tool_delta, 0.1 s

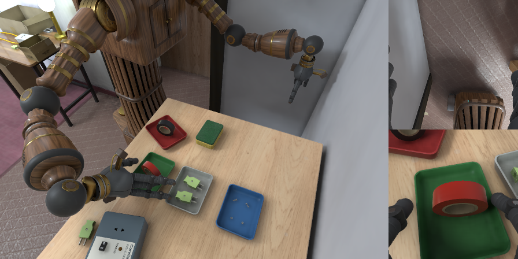R -160 588 366, 53 57 63, 79 -5 -61, 87, tips 0 -55 145, 23 103 128, 0 50 147, -23 103 128. L 460 734 879, 0 100 0, -54 0 -84, 126, tips 0 76 145, 23 -74 147, 0 -74 147, -23 -74 147. Camera 1433, -3 75 66, 100 3 0

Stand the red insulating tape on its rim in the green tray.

R499500500500500500499t500500501i500501499m500500500r500501499 L502501501500500500500
